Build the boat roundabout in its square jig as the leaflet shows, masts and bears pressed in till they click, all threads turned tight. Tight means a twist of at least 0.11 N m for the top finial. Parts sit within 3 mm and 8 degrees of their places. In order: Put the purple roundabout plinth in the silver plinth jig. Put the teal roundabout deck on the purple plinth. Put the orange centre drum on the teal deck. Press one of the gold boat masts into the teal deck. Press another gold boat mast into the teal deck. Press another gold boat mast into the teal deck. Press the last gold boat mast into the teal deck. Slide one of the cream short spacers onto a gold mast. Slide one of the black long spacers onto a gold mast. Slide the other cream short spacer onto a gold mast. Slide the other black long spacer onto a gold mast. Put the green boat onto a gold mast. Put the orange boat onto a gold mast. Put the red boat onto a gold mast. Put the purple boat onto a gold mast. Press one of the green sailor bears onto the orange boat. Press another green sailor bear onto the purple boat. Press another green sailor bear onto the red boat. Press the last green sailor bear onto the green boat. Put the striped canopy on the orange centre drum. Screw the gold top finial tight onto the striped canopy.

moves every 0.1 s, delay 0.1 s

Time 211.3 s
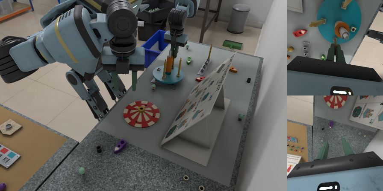C541 R486606380500600500600500500042e414579376 L540658509500600500412500548007e571582577

hold
L500499500499499500500
hold
hold
L500499500
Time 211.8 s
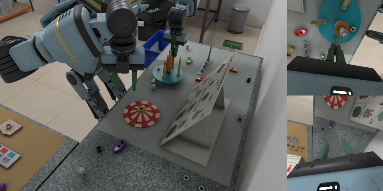C541 R486606380500600500600500500042e414579376 L540656509501600500412501547007e570582577

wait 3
L500502500
L499504500
L499504500
L500502500500500500513
L500500500
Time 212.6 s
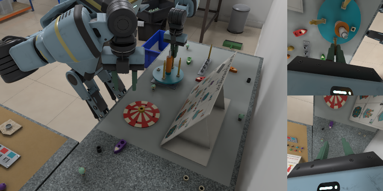C541 R486606380500600500600500500042e414579376 L540657509501600500412501547007e570582577

hold
hold
L500499500
L500493500
L501484500e498487504
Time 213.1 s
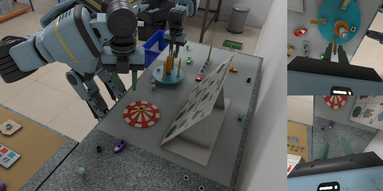C541 R486606380500600500600500500042e414579376 L540657509501600500412501547020e570582577

L504472502
L510465505500499500500
L523472513500489500500
L536484519500478500508
L542497523500469501500
